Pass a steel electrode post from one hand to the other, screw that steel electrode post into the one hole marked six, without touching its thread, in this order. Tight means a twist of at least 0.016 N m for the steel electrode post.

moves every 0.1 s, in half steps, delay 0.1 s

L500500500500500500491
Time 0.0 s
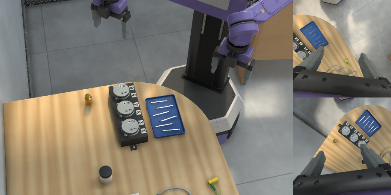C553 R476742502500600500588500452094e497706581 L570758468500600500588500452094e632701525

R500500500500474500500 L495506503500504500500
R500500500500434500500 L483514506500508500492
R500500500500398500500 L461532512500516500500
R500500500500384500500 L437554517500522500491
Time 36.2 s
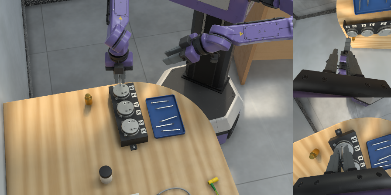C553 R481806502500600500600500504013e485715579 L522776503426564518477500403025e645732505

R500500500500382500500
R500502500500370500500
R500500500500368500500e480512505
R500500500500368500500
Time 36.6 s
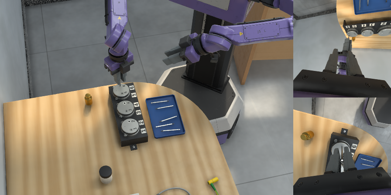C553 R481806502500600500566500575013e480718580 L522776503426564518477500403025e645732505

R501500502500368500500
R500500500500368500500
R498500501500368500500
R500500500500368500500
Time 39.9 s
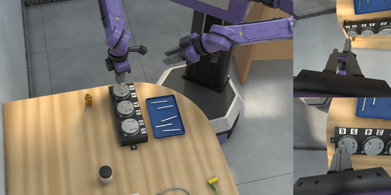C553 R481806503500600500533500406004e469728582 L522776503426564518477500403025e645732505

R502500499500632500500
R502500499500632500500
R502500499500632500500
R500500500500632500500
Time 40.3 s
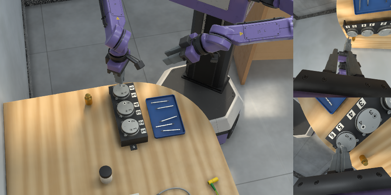C553 R481806503500600500443500418004e471726582 L522776503426564518477500403025e645732505

R500500500500632500500e511488499
R500500500500632500500
R500500500500632500500
R500500500500632500500
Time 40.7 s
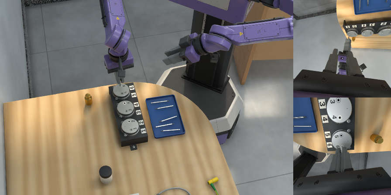C553 R481806503500600500401500487004e473724582 L522776503426564518477500403025e645732505

R500500500500632500500
R502500499500632500500e513486496
R502500499500632500500
R502500499500632500500
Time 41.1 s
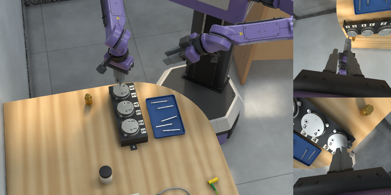C553 R481806503500600500424500565004e475722581 L522776503426564518477500403025e645732505

R500500500500632500500
R500500500500632500500
R500500500500632500500e522486494
R500500500502632499500
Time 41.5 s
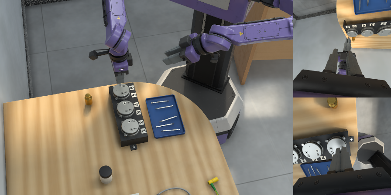C553 R481806503500600500487500599004e476721581 L522776503426564518477500403025e645732505

R500500500502632499500
R502500499500632500500
R500500500500632500500
R500500500500632500500e528484493
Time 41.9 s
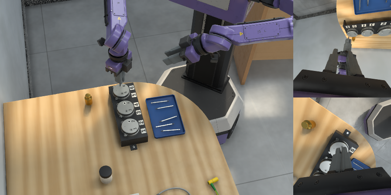C553 R481806503500600500565500576004e480719580 L522776503426564518477500403025e645732505

R500500500500630500500
R500500500500594500500
R500500500500550500500
hold
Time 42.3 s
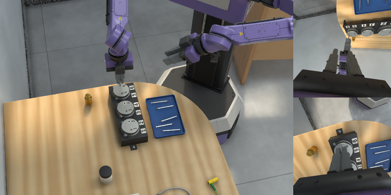C553 R481806503500600500600500508004e485716579 L522776503426564518477500403025e645732505

hold
hold
R500500500500500500510
R500500500500500500509
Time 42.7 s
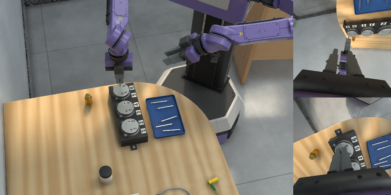C553 R481806503500600500600500501014e485716579 L522776503426564518477500403025e645732505

hold
hold
R500498500500482500500
R500498500500438500500
R500500500500398500500
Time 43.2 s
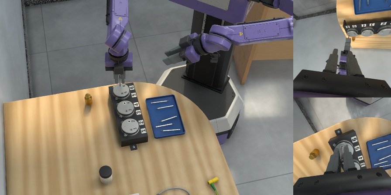C553 R481806502500600500600500508013e484716579 L522776503426564518477500403025e645732505

R500500500500374500500
R500500500500370500500
R500500500500368500500e482512504
R501500502500368500500
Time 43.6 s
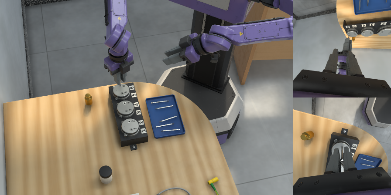C553 R481806502500600500573500568013e480718580 L522776503426564518477500403025e645732505

R500500500500368500500
R500500500500368500500
R500500500500368500500
R500500500498368501500
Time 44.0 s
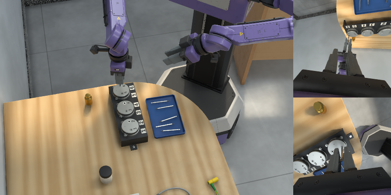C553 R481806503500600500499500600013e477721581 L522776503426564518477500403025e645732505

R500500500498368501500e488508503
R500500500500368500500
R500498500500368500500
R500500500500368500500
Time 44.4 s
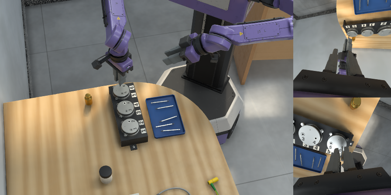C553 R481806502500600500425500566013e474723581 L522776503426564518477500403025e645732505

R500500500500368500500
R500500500500368500500
R500500500500368500500e493506504
R500500500500368500500
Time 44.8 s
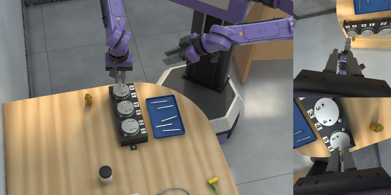C553 R481806502500600500401500488013e472725582 L522776503426564518477500403025e645732505

R501500502500368500500
R500500500500368500500
R500500500500368500500
R500500500500368500500
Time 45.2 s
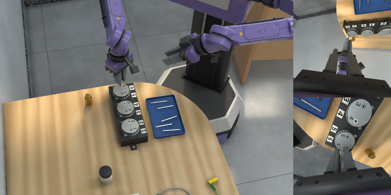C553 R481806502500600500442500418013e471726582 L522776503426564518477500403025e645732505

R500500500500368500500e496504502
R501500502502366499500
R500500500502368499500
R500500500500384500500
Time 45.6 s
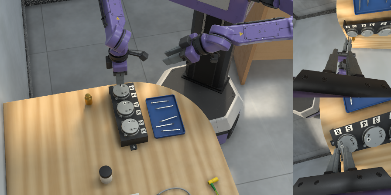C553 R481806502500600500522500402013e470728582 L522776503426564518477500403025e645732505

R500500500500428500500
hold
hold
R500500500500500500487
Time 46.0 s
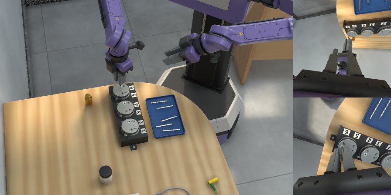C553 R481806502500600500568500427013e469729583 L522776503426564518477500403025e645732505

R500500500
hold
hold
R500500500500518500500
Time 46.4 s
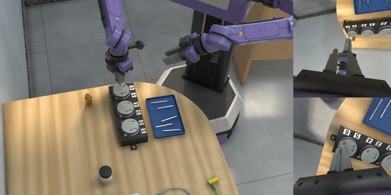C553 R481806503500600500568500427004e469729583 L522776503426564518477500403025e645732505

R500500500500560500500
R500500500500602500500
R500500500500626500500e508490498
R500500500500632500500
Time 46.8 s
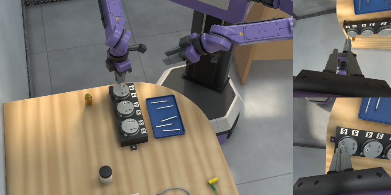C553 R481806503500600500542500409004e469728583 L522776503426564518477500403025e645732505

R500500500500632500500
R502500499500632500500
R500500500500632500500
R500500500500632500500e508490498
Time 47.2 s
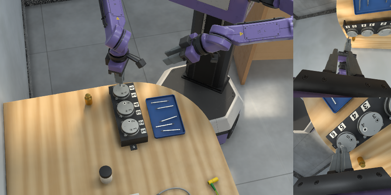C553 R481806503500600500452500412004e471727582 L522776503426564518477500403025e645732505

R500500500500632500500
R502500499500632500500
R500500500500632500500
R500500500500632500500
